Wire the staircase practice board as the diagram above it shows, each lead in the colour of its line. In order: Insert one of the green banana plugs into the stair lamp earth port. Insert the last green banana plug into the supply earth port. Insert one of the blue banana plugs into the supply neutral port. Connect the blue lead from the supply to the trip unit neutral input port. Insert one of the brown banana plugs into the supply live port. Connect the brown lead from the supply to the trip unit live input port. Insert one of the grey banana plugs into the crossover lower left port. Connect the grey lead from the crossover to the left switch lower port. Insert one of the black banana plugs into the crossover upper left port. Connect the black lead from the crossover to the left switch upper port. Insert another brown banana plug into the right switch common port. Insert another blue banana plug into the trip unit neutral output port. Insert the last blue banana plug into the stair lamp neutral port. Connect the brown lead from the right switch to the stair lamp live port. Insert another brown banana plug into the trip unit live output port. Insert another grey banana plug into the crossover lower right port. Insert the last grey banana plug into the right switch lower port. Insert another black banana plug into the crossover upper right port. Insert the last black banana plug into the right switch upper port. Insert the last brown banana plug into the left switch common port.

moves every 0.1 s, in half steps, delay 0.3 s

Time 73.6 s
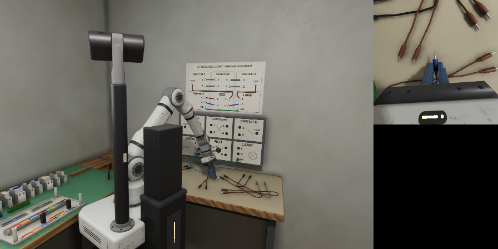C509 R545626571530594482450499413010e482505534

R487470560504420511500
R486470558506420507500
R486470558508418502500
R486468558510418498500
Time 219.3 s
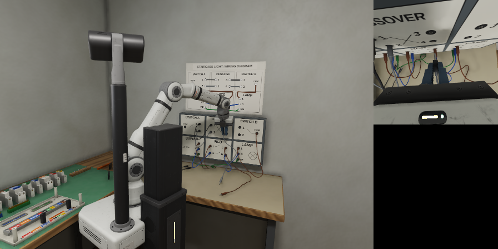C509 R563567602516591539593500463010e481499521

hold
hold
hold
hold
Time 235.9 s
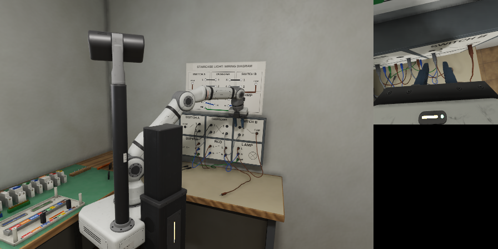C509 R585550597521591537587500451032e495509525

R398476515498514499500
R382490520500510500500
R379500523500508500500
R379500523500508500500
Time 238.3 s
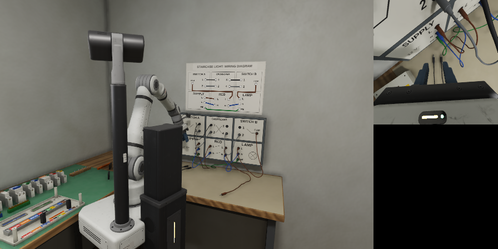C509 R499587620534591524558500419032e452492527

R503590512502502501500
R503570508
R501544503
R500524500
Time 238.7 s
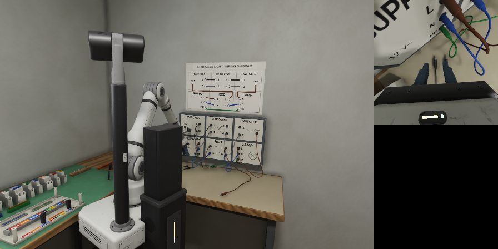C509 R501613625534591524557500418032e457501542

R501510498
R500502500
hold
hold
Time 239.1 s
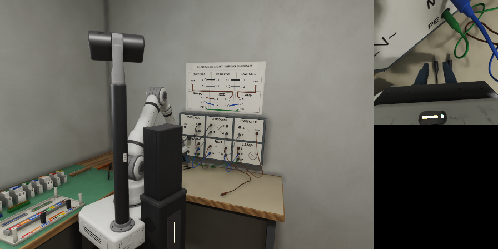C509 R501624626534591524556500417032e460506548

hold
R500506500
R498512499501502498500
R498518499
R496524498501502498500
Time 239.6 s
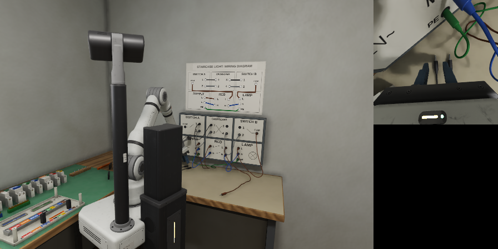C509 R501624626534591524556500417032e460506548

R498526499
R500524500
R502516501
R500510500
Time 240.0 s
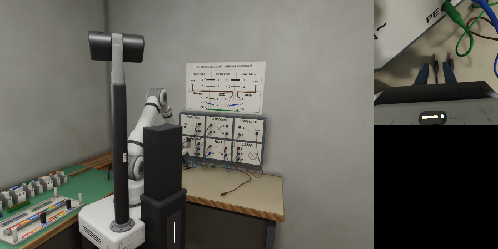C509 R501628625536590524555500417032e460507550

R500506500
hold
R500500500500500500468
hold
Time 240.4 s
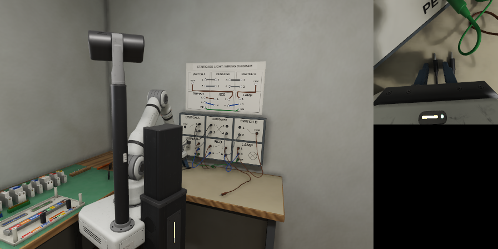C509 R501632626536590524555500417032e460509552

hold
hold
hold
hold
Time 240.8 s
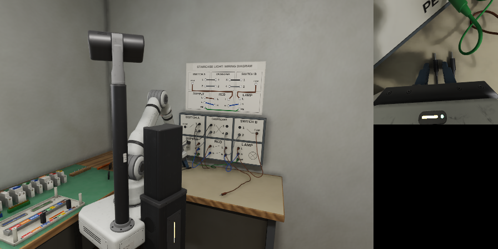C509 R501632626536590524555500417025e460509553

hold
hold
R500496500
R500490500
R500478500
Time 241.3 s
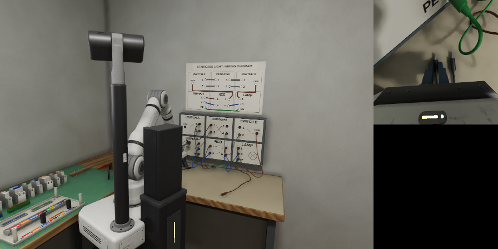C509 R501632626536590524555500417010e460510553

R499464497
R497446497
R496432494
R496414494499500502500
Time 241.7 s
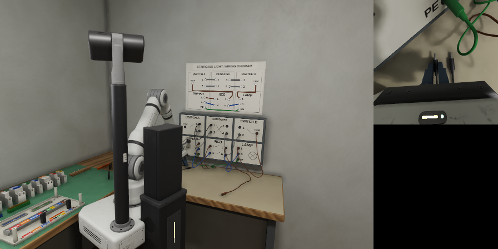C509 R501629625536590524555500417010e460508551

R494400493
R492388490497500501500
R491382487497500503500
R491378487
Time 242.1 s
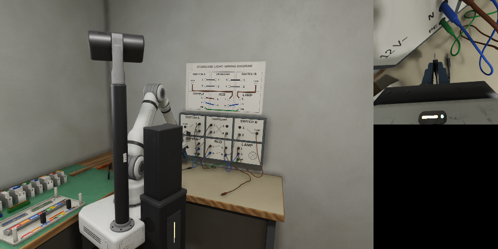C509 R500612624535590524555500417010e457501543

R491376487498500504500
R491376487497500503500
R491376487497500503500
R491376487
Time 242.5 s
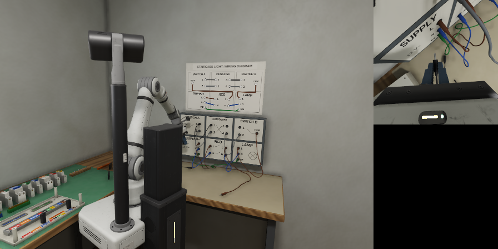C509 R498586621534591523556500417010e452493530

R491376487498502504500
R493378486
R496384485499500502500
R506396477500498500500
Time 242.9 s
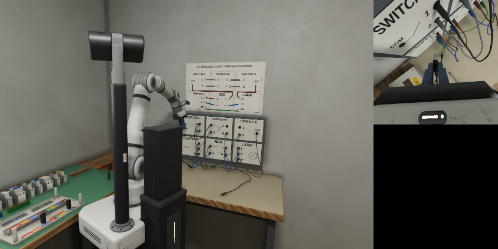C509 R496558618532592521556500417010e449489519

R520410467500496500500
R537428458503494499500
R550446448504492495500
R564462437508490493500
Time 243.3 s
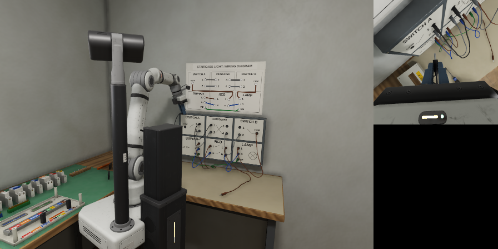C509 R496534614530593521556501417010e447487514

R578478428509490491500
R587490421509490491500
R592494421509488491500
R592496419510488489500
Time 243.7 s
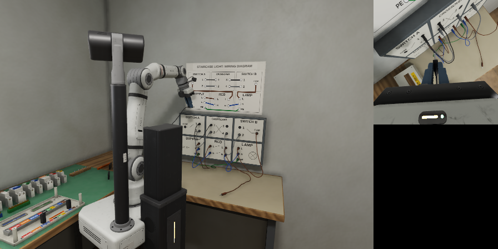C509 R508523601532591528562502422010e447485505

R592498419510488489500
R588502428510488489500
R583508444507486490500
R575522466501484494500
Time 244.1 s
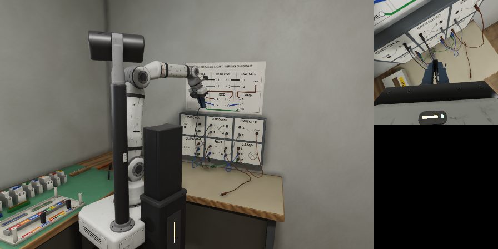C509 R529522584535586538569503428010e445484495

R569534490497484497500
R559548514495482497500
R549558536493480501500
R539568558489478504500
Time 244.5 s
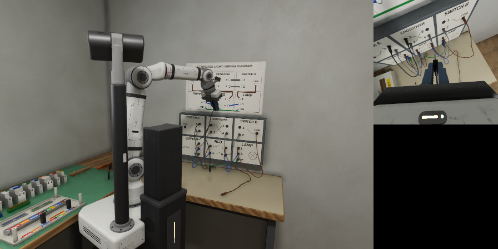C509 R546525574535582545577502436010e447484494

R534576573487478505500
R528574577489480506500
R525564574490482507500
R523552564493484506500
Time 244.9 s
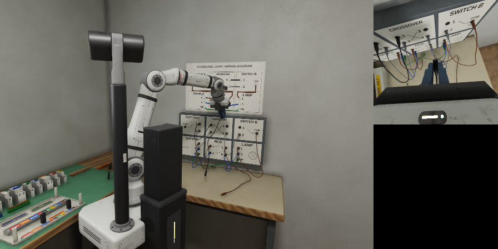C509 R557539583527586544586499449010e461487503

R520542556497488503500
R514528542497492501500
R511516529
R507508519
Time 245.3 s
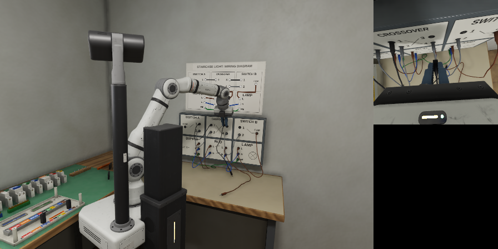C509 R562552598517590540592500461010e477495517

R504502511500500500500
R500500504
hold
hold
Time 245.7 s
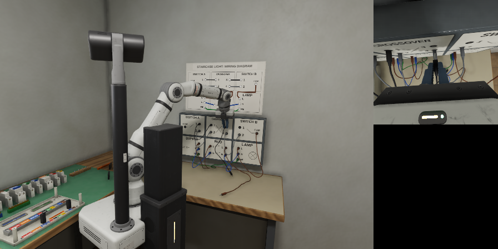C509 R564556604516590540593500463010e482500522

hold
R497498497
R490498493
R479496488
R468496483
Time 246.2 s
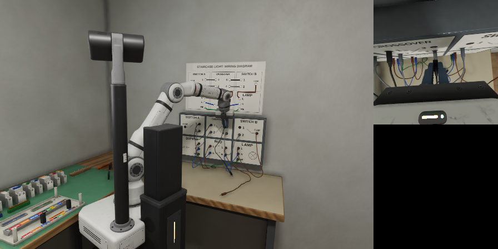C509 R564556605516590540593500463010e482500523

R455492477
R445490470
R435490463
R428490460
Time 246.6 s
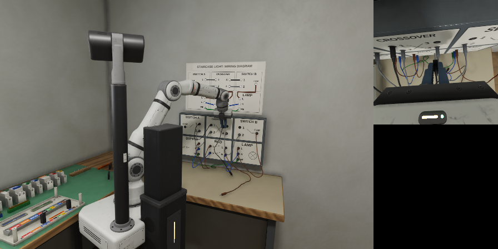C509 R560555602516590540593499463010e478497520

R425488458
R423488458
R429492454
R436494448
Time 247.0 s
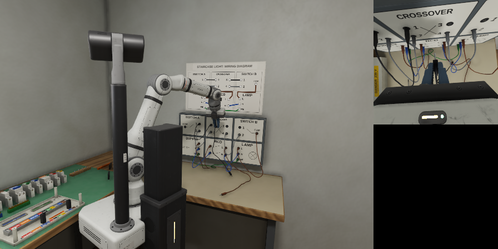C509 R549554596517590540593499463010e466490511

R445500443
R452504438
R461508431
R469512424499500502500
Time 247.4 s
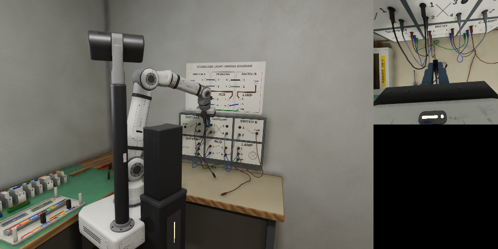C509 R531551584517590540593499463010e452485500

R475518420
R481520418
R488520426
R495518436
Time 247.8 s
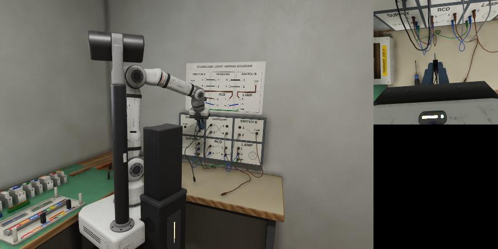C509 R523553569516590540593500463010e440483490

R506516454
R516512474
R530510496
R542506515
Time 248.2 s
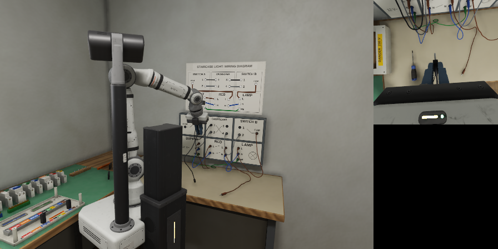C509 R520557553516590540593500463010e431483484

R553502533
R559500549
R561498559
R561496564
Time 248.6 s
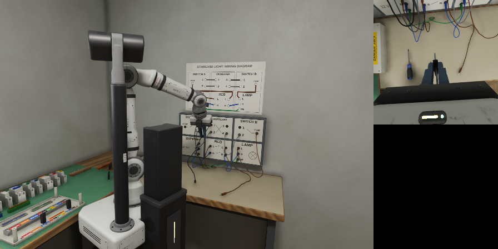C509 R526560551516590540593500463010e436483487

R557492566
R554492569
R551490570
R550488572
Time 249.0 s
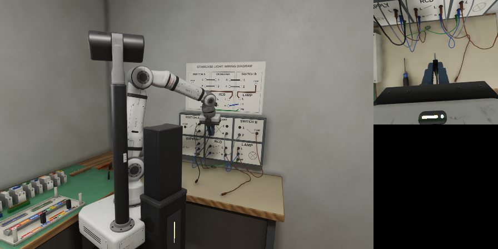C509 R539559563516590540593500463010e451484495

R548486573
R545488574
R542492572
R537494568
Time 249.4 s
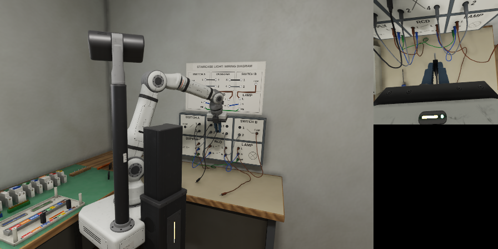C509 R550557579516590540593500463010e464488505

R532496559
R526498549
R520500538
R513502528
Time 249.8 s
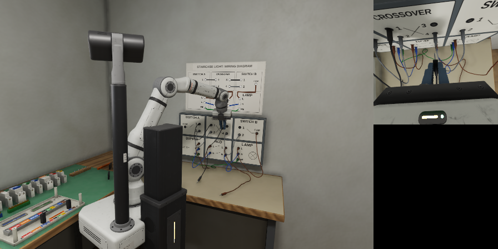C509 R559555594516591540593500463010e476494515

R508504517
R504502511
hold
hold
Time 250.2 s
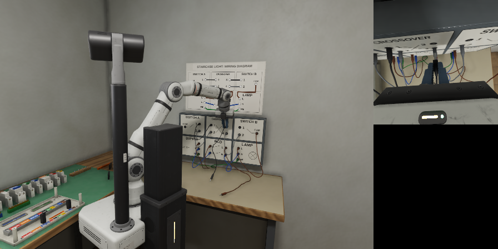C509 R564555603516590540593500463010e481499522

hold
hold
R503500503
R503500508500498500500
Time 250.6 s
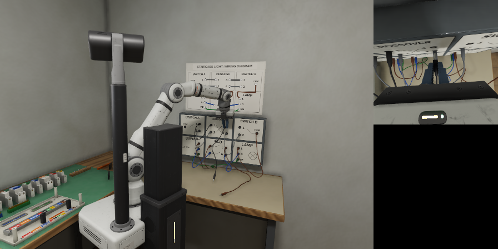C509 R564556605516590540593500463010e482500523

R504502515
R505502518
R507500519
R508500517
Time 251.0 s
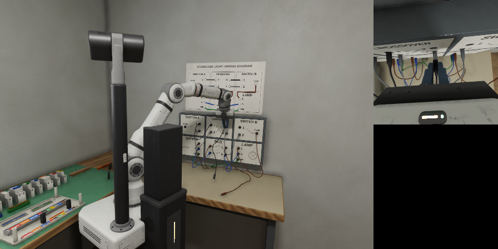C509 R565556605516590540593500464010e483501523

R508498517
R509500519
R510500522
R510500522
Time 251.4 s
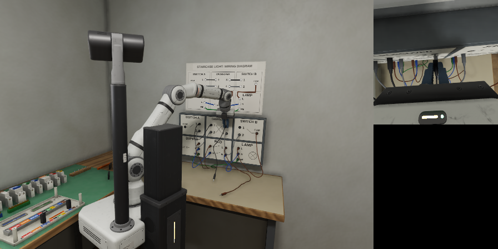C509 R566556609515590540593500464010e485503526

R511500525503500497500
R512502526
R510500520
hold
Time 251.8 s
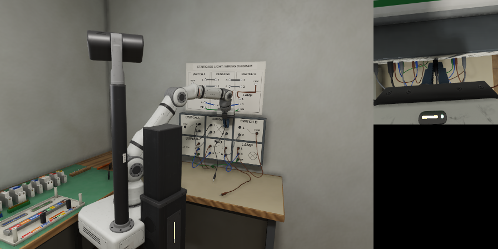C509 R567556611514591538593500464010e487506529

hold
hold
hold
R505500509
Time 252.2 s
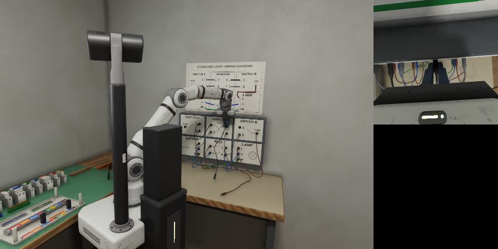C509 R567556612514591539594500465010e488507530

R500502500505500498513
R499502497
hold
hold
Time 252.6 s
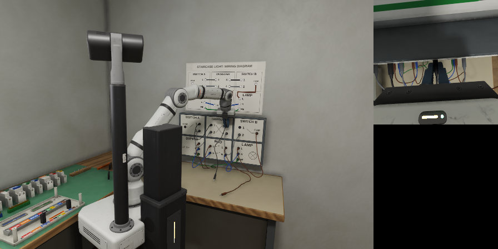C509 R567556612514591539594500465010e488506529

R500498500501500498509
R498490495
R495480487497500501500
R487468467492502503500
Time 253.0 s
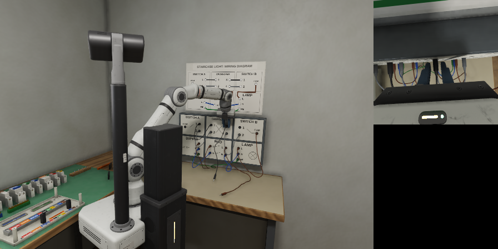C509 R567556611515590541594500465023e487505528

R477458445487502505500
R464450415478500510500
R459448393470500513500
R457454392468502512500
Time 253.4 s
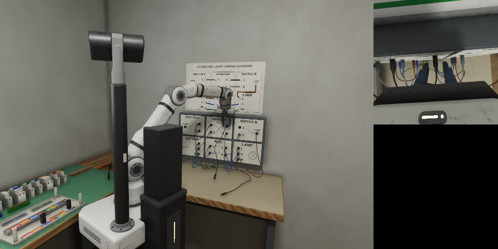C509 R566552608515591538593500464032e485503526

R459462404470502513500
R471474429478500510500
R485486456486500507500
R492494479492500503500
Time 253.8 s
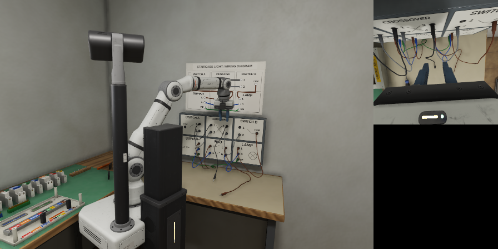C509 R558542587508598520593500464032e479497519

hold
hold
hold
R498508499502510501500
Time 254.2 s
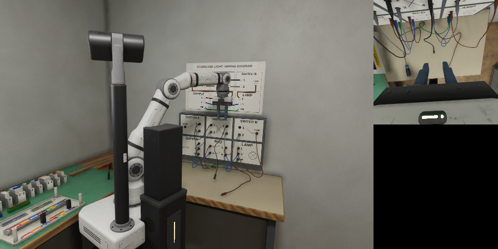C509 R553538576504600509593500463032e477495516

R497516497504520502500
R494532493505538504500
R493548490506554505500
R491562487510568507500
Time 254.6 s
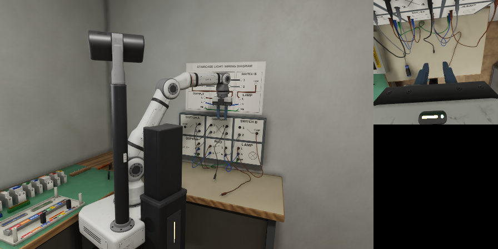C509 R553538576503600509592500461032e477495516

R490568484511578510500
R490570484512580512500
R489572486512580512500
R490572484511580514500
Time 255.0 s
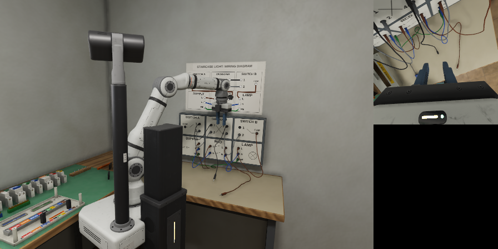C509 R552548574503599513570507429032e474493513

R490570484513580515500
R492572485512580517500
R490570484511580518500
R490570484510580520500
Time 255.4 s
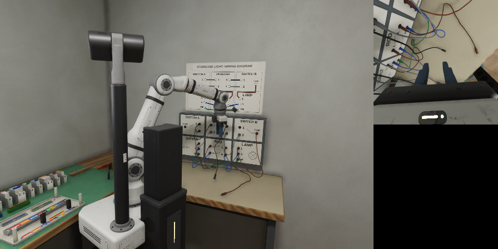C509 R549564571503598519516518403032e471491509

R490570484510580520500
R489572486512578521500
R489570486511578523500
R490570484512578526500
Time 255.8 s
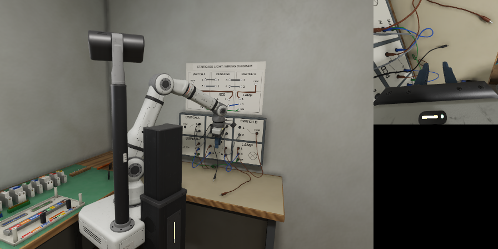C509 R548580567503597526455524414032e471490507

R490572484512578526500
R490570484512578527500
R489570486512574527500
R493568492510568527500
